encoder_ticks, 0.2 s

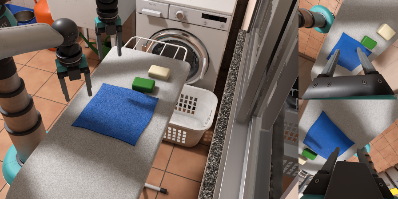R joints 112 37 -113 105 -74 75 -66, 397 -102 1047, -1 4 -100, -78 -63 -2, 57. L joints 105 42 -104 106 101 -81 10, 402 122 1049, 1 -5 -100, 78 63 -2, 57. Torso joints 305. Camera 798 -654 1685, -21 68 -71, 94 33 3
3318,2469,767,3241,1209,2903,1292,57,3248,2531,863,3253,3194,1130,2163,57,305

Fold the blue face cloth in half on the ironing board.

3297,2458,745,3260,1185,2858,1427,54,3215,2527,853,3275,3161,1164,2089,54,305
